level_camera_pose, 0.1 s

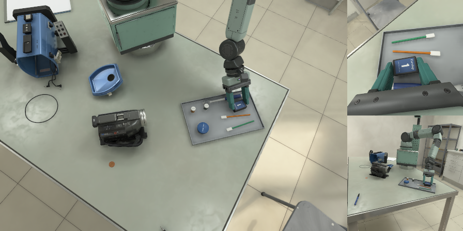R 293 787 375, 26 71 -66, -93 0 -36, 55. Camera 811, 4 93 37, 100 -4 0
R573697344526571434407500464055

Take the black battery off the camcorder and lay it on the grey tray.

R573697344526571434407500464068
